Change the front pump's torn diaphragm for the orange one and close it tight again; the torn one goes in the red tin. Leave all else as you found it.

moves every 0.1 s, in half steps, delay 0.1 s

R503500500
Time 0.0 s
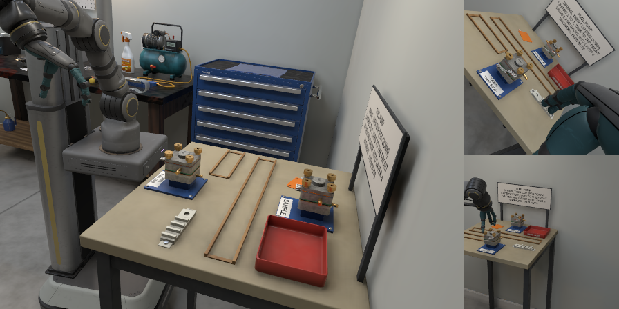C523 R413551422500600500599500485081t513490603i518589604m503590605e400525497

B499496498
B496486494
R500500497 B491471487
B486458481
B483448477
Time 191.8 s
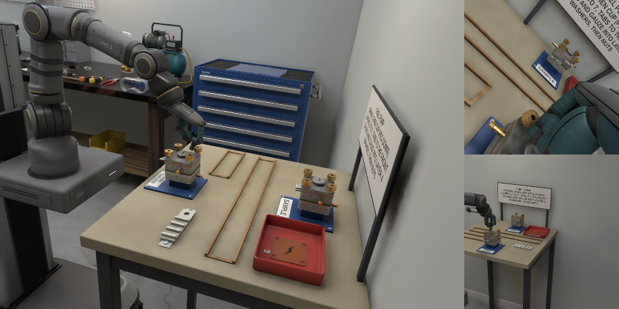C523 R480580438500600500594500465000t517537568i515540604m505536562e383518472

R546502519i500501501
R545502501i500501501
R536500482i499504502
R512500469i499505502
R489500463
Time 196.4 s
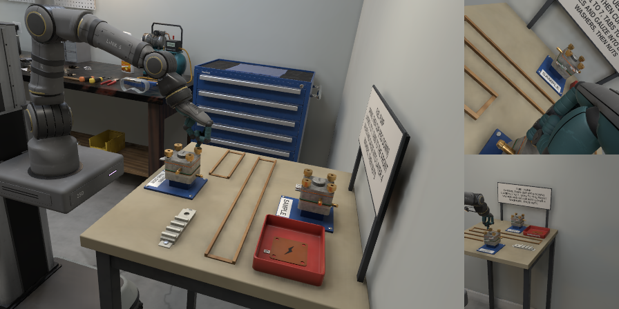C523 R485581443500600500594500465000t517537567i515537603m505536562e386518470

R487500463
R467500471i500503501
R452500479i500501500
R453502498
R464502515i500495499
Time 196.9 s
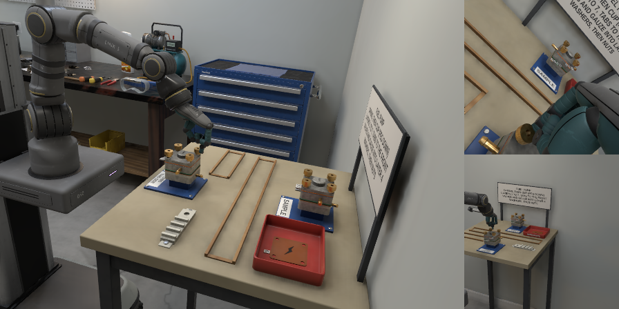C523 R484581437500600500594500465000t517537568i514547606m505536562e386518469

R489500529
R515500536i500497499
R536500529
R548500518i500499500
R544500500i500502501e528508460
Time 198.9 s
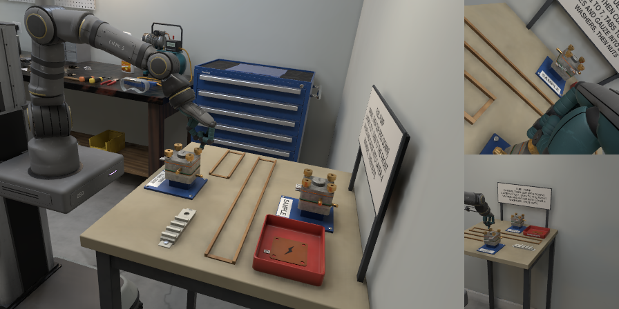C523 R487581442500600500594500465000t517537567i515539604m505536562e387519467

R477478461
R473462457i500498499
R470462443
R466474427
R466500424
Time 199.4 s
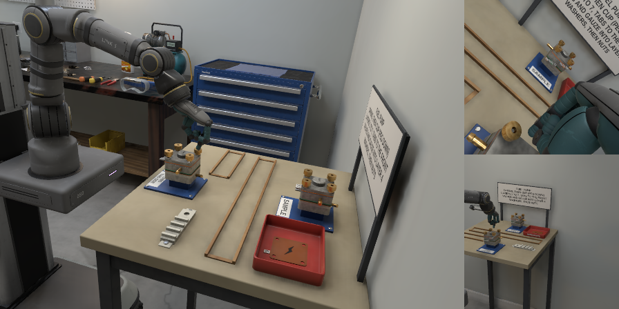C523 R484577434500600500594500465000t517537568i514540604m505536562e386518467

R470520434
R481528457
R489524480
R486516508
R480508528
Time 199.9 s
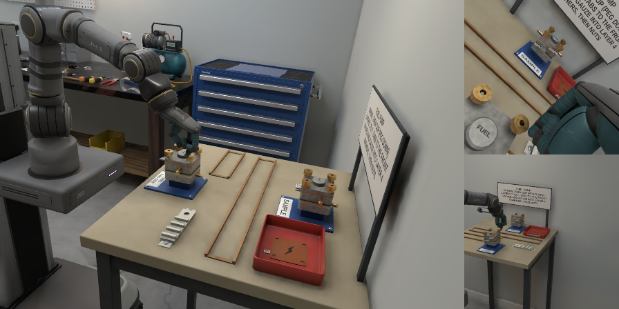C523 R479579423500600500594500465000t517537568i514540604m505536562e385519465

R489502538
R509500538i499503501
R533500532
R546500519i499503501
R547500500i499503501
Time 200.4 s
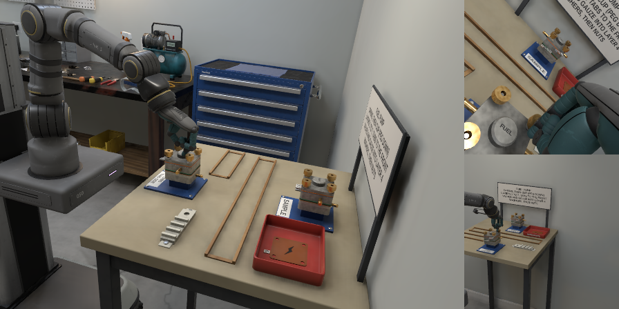C523 R477580428500600500594500465000t517537568i515538604m505536562e384518469

R536500482
R512500469
R488500464i499505502
R467502468i499505502
R454502478i499504501
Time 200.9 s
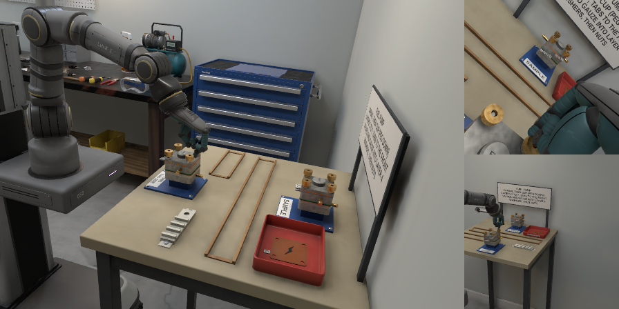C523 R483580427500600500594500465000t517537568i514542605m505536562e387519463

R455502499i500499499
R469500516
R492500530i501494498
R515500533i501494499
R536500532i501493499
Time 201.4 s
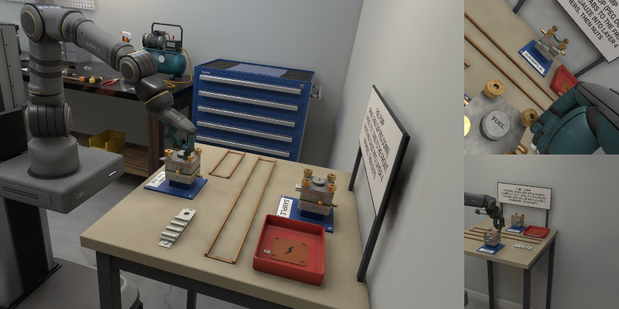C523 R476580425500600500593500464000t517537568i513546606m505536562e383518469

R550500527i501496499
R547500502i500498499
R536500485i500502500
R520500481i499503501
Ri499503501
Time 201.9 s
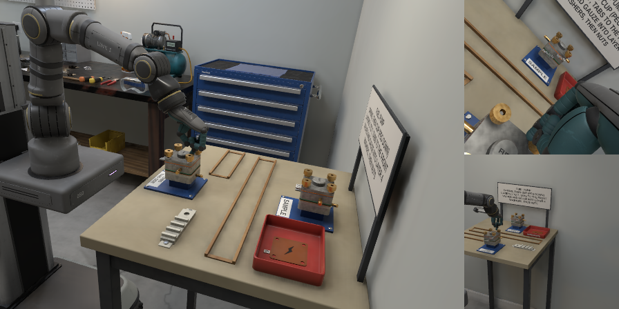C523 R483580429500600500594501465000t517537568i515535602m505536562e386519464

Ri499504502
hold
R502500496i500502501
Ri500501500
Ri500499500
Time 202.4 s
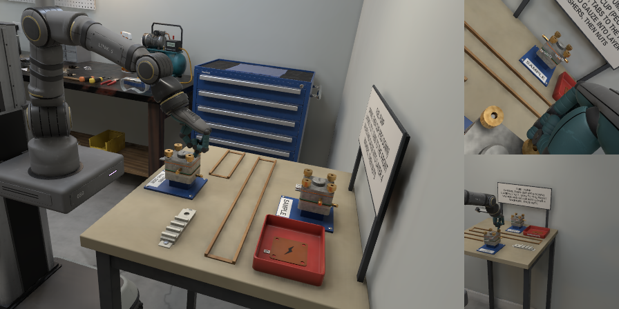C523 R484580428500600500594500465000t517537568i515537603m505536562e387519463

hold
R495500491
R482500481i500499499
R468502475i500501500
R454502475
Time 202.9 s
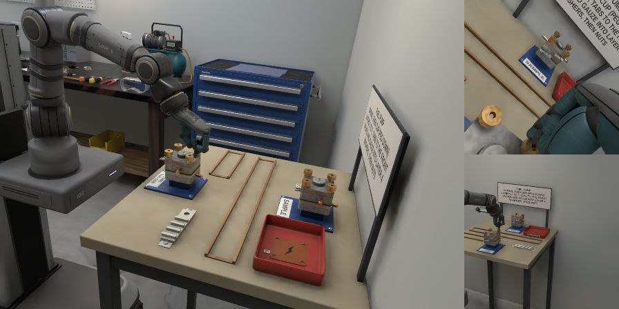C523 R484580427500600500594500465000t517537567i515538604m505536562e387519463

R451502489i501496498
R457502510i501492497
R478500526i501492497
R502500534i500498499
R525500529i500500501
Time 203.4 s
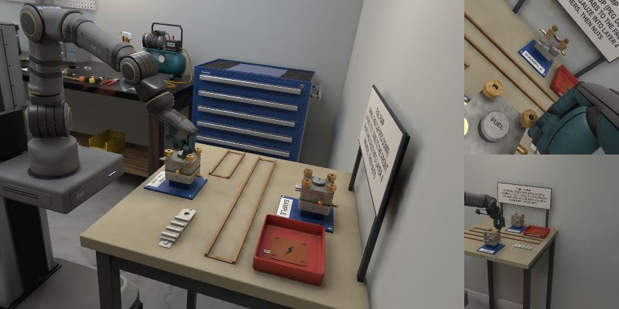C523 R476581426500600500594500465000t517537568i515538603m505536562e383518469

R541502519i500502501
R545502507i499504502e518508455
R540502490i499505502e517510451
R523500475i499507503
R498500466i499506502
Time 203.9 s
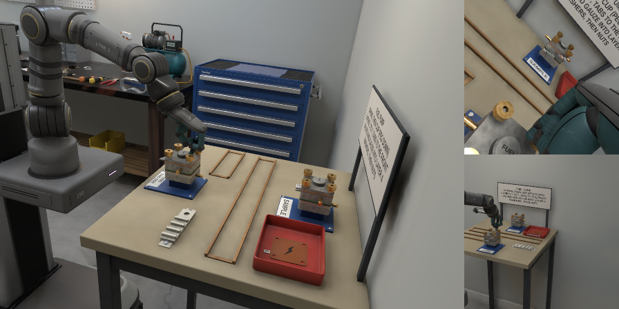C523 R482581429500600500594500465000t517537568i515536603m505536562e386519464

R475500466
R457500472i499503501
R452502488i499502500
R459500506i500498499
R478502524i501496499
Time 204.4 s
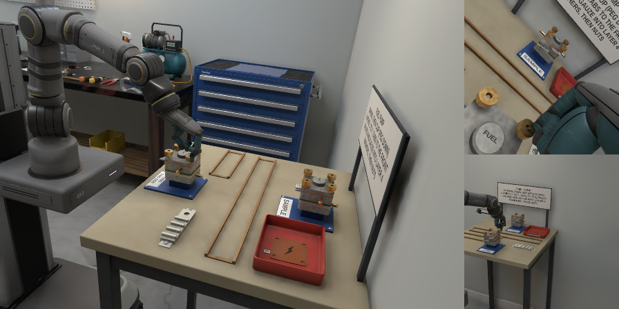C523 R479581424500600500594500465000t517537568i513548607m505536562e384519465

R502500534i501495499
R526500533i501495498
R545500526i500497499
R547500508
R540502490i500502501
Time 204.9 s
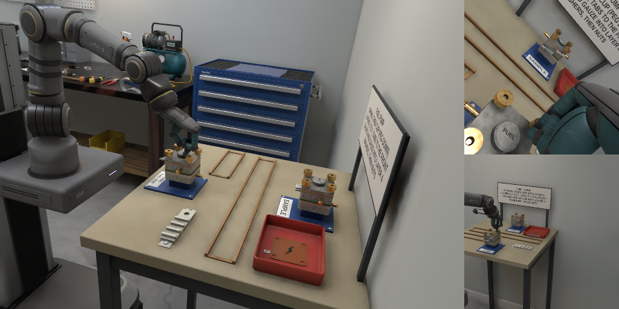C523 R479581429500600500594500465000t517537568i515535603m505536562e384518467

R520500475i499503501
R498502466i499504501
R475500466
R457502469i499503501
R449502485i500499500
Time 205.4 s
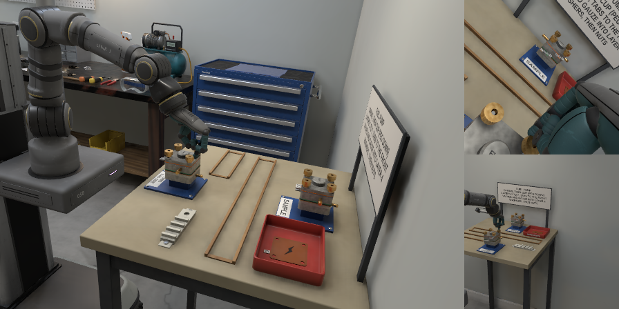C523 R483581426500600500594500465000t517537568i514542605m505536562e386519462

R457502508i500497499
R477500525
R501502535i501495498
R525502534i501495498
R546500528i500497499
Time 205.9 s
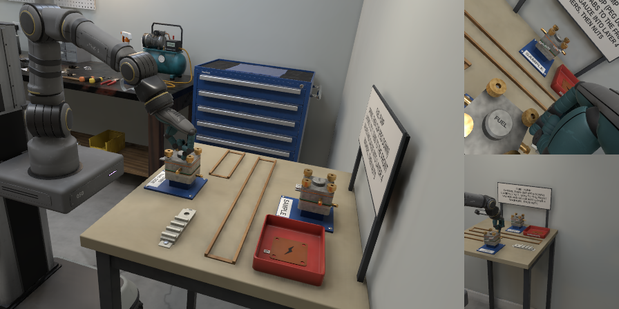C523 R476581426500600500593500464000t517537568i514542605m505536562e383518469

R551500510
R543502490i500502501
R522502474i500501501e509512455
R497502465i500501500
R474500467i500501500
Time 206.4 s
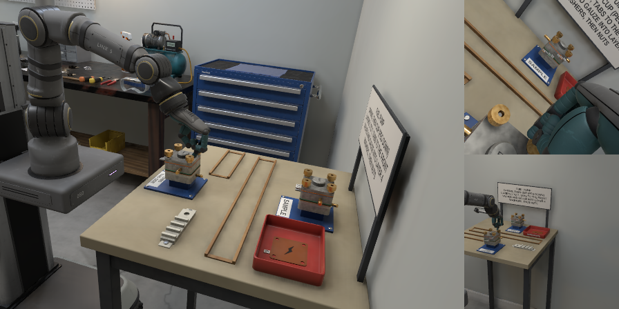C523 R484581428500600500594500465000t517537568i515538603m505536562e386519461

R454498472i500499499
R451500481i500497499
R462500489
Ri501492498
R494500500i501493498
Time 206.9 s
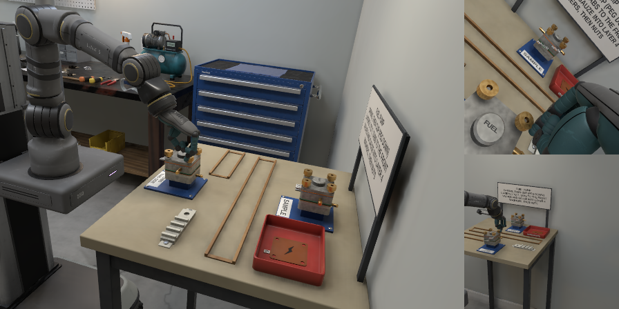C523 R477581424500600500594500465000t517537568i514541604m505536562e383519464

Ri500498500
Ri500502501
R500498500i500502501
R494482506
R487468512i500501500
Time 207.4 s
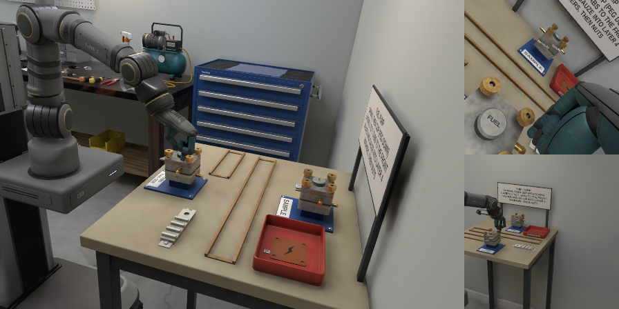C523 R477581424500600500594500465000t517537567i515539604m505536562e383518465

R466464513
R447474512
R440496504
R448516503i499500500
R466524502
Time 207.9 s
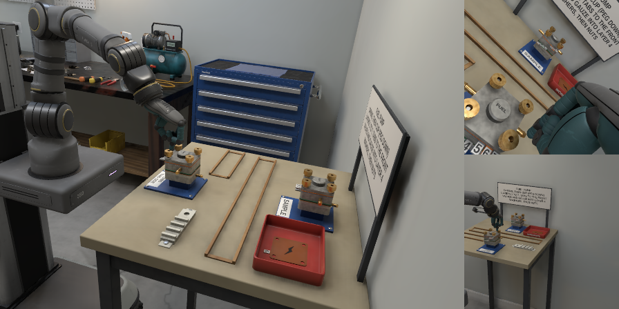C523 R469577426500600500594500465000t517537567i515538604m505536562e382518478

R482524504i500501501
R483516517i500502501
R478508529
R489502538
R509500538
